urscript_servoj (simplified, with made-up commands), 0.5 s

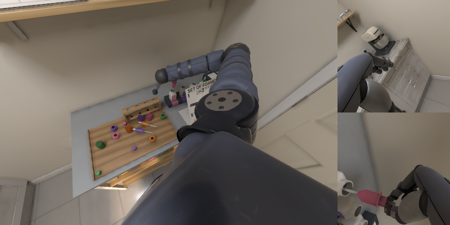R joints 62 81 -87 111 20 -87 47, 427 -577 215, -31 -71 -63, 93 -36 -5, 1, tips 14 32 125, 17 52 126, 6 44 69, -10 41 61, -22 40 55. L joints 46 110 -47 141 43 -56 79, 429 420 386, 32 11 -94, -88 -32 -34, 96, tips 15 12 123, 21 -106 124, 4 -106 125, -13 -107 122, -28 -104 102. Torso joints 853. Base. Head -54 55. Camera 92 -58 703, 34 -46 -82, -81 -59 0
right: servoj([1.0868, 1.4134, -1.5178, 1.9361, 0.3550, -1.5261, 0.8232])
right: rq_move(253)
right: set_thumb([0.014, 0.032, 0.125])
right: set_index([0.017, 0.052, 0.126])
right: set_middle([0.006, 0.044, 0.069])
right: set_ring([-0.010, 0.041, 0.061])
right: set_little([-0.022, 0.040, 0.055])
left: servoj([0.8111, 1.9179, -0.8132, 2.4595, 0.7574, -0.9760, 1.3704])
left: rq_move(0)
left: set_thumb([0.015, 0.012, 0.123])
left: set_index([0.021, -0.106, 0.124])
left: set_middle([0.004, -0.106, 0.125])
left: set_ring([-0.013, -0.107, 0.122])
left: set_little([-0.028, -0.104, 0.102])
set_torso([0.853])
set_base([0.000, 0.000, 0.0000])
set_head([-0.9419, 0.9608])

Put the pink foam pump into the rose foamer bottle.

right: servoj([1.0642, 1.3528, -1.5200, 1.9438, 0.3416, -1.5841, 0.8643])
right: rq_move(255)
right: set_thumb([0.016, 0.039, 0.123])
right: set_index([0.017, 0.050, 0.125])
left: servoj([0.8114, 1.9178, -0.8121, 2.4604, 0.7584, -0.9772, 1.3703])
set_base([0.000, 0.000, -0.0003])
set_head([-0.9408, 0.9606])
